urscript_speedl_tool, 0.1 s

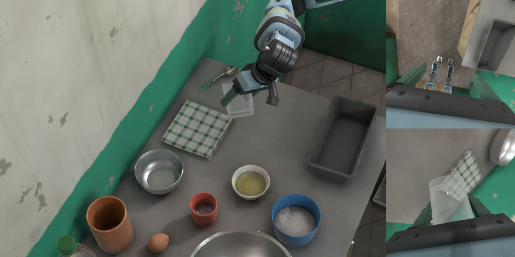R 11 1399 1092, -54 84 4, -73 -44 -52, 76. L 512 1222 944, 0 100 0, -89 0 46, 110. Camera 1501, -6 81 58, 100 8 0

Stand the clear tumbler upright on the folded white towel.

speedl(in_tool([-0.017, 0.054, 0.034, -0.20, -0.28, -0.67]), a=5) # right
rq_move(101) # right
speedl(in_tool([0.000, 0.000, 0.000, 0.00, 0.00, 0.00]), a=5) # left
rq_move(0) # left
